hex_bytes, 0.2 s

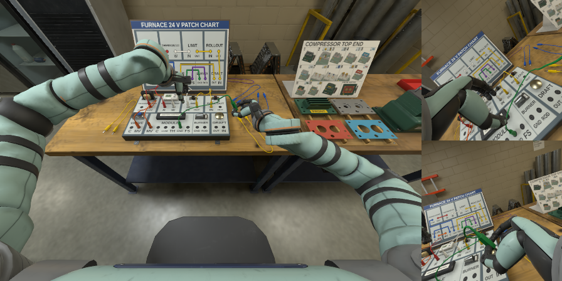R 81 335 378, -77 47 44, 50 0 86, 3, tips 15 27 90, 16 47 92, 5 37 53. L -100 325 441, 13 99 6, -5 7 -100, 42, tips 12 -12 104, 20 -67 105, 6 -67 105. Base. Head 0 49. Camera 571, 0 81 58, 100 0 0

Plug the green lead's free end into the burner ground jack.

800800800800800800FFF80080080080080080080080080095F84F6768548B184979E800800800800800800800800800800800800800800
